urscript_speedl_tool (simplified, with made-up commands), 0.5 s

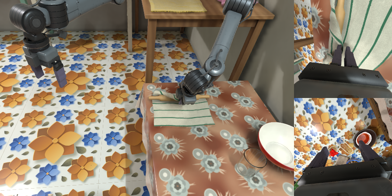R -316 455 542, 0 100 0, 91 0 -42, 94. L 190 649 648, -4 90 43, 11 43 -90, 14. Base. Camera 698, 3 70 71, 100 -4 0

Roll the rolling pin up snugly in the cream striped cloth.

right: speedl(in_tool([0.000, 0.000, 0.000, 0.00, 0.00, 0.00]), a=5)
right: rq_move(0)
left: speedl(in_tool([0.002, -0.077, -0.028, -0.34, -0.14, -0.58]), a=5)
left: rq_move(132)
set_base([0.000, 0.000, 0.000])
